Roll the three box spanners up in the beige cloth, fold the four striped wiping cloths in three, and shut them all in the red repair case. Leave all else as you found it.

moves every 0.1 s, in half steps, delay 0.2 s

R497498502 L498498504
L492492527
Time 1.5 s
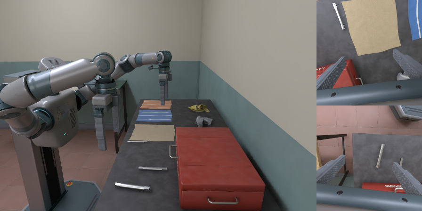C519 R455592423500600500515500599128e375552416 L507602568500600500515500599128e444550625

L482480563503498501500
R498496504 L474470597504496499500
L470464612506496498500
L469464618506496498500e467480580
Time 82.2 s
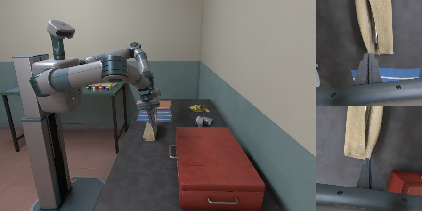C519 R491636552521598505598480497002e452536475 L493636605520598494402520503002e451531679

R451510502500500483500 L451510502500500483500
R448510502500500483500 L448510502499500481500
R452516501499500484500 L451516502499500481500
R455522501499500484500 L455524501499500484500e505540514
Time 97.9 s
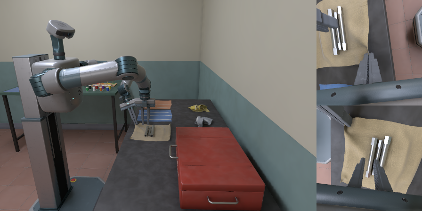C519 R476645581500600500600500497023e460540506 L459656605534588468407537504002e439564704

R502534496
R499518498
R497512499
R494506499
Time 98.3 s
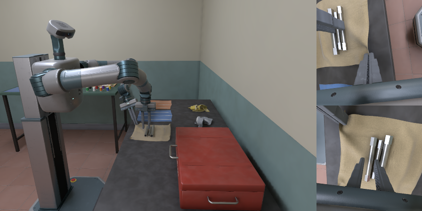C519 R477653580499600500600501495026e461546507 L459656605534588468407537504002e439564704

R490504500
R487504499
R489506498
R491508497
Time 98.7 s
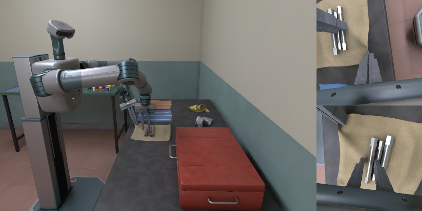C519 R476654580500600500600500495026e461546507 L459656605534588468407537504002e439564704

R492510498
R494512499
R494510499
R497506499
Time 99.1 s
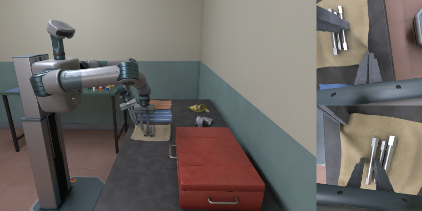C519 R475656580500600500600500495026e461547507 L459656605534588468407537504002e439564704

R499502498
R499500498
hold
hold
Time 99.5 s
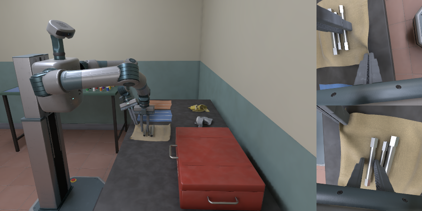C519 R475657580500600500600500495026e461548507 L459656605534588468407537504002e439564704

R502498499502500499474
R506498498
hold
hold
